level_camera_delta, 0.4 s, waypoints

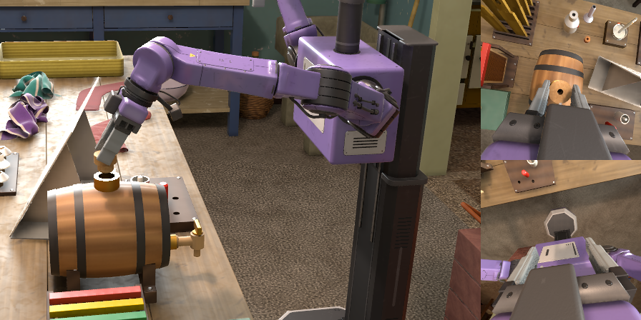R 48 374 1976, 0 100 0, -22 0 97, 94. L -240 587 1452, -48 87 -10, -21 0 98, 43. Camera 874, 2 38 93, 100 -4 0

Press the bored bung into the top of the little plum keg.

R500500500 L501506500500500500491
